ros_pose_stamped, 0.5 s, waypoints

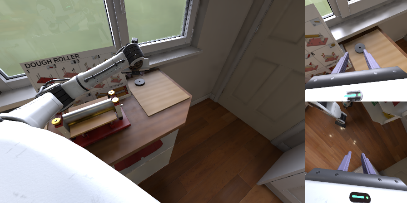R 361 -340 1061, 0 0 -100, 97 23 0, 40. L 596 417 1001, 53 45 -72, 65 -76 0, 59. Head 30 45. Camera 140 41 1363, 61 35 -71, 50 -87 0
right_pose: {position: {x: 0.3605, y: -0.3397, z: 1.0614}, orientation: {x: 0.619, y: 0.786, z: 0.002, w: 0.002}}
right_gripper: {position: 0.0400}
left_pose: {position: {x: 0.5965, y: 0.4174, z: 1.0006}, orientation: {x: -0.871, y: -0.321, z: -0.349, w: 0.127}}
left_gripper: {position: 0.0594}
head: {pan: 0.524, tilt: 0.786}

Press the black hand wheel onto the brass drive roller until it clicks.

right_pose: {position: {x: 0.3605, y: -0.3397, z: 1.0614}, orientation: {x: 0.619, y: 0.785, z: 0.002, w: 0.001}}
left_pose: {position: {x: 0.6558, y: 0.4364, z: 0.9126}, orientation: {x: -0.861, y: -0.334, z: -0.358, w: 0.137}}
